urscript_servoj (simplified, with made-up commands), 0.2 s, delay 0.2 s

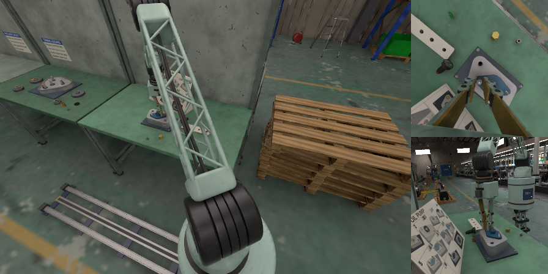R joints 46 58 80 0 41 11, 673 -663 101, 1 -1 -100, 84 54 0, 22. Torso joints 228. Base. Camera 11 135 859, 27 -64 -72, -92 -38 0
servoj([0.8011, 1.0135, 1.4043, 0.0021, 0.7153, 0.1968])
rq_move(223)
set_torso([0.228])
set_base([0.000, 0.000, 0.0000])

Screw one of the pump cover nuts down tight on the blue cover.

servoj([0.8028, 1.0145, 1.4013, 0.0096, 0.7200, -0.4752])
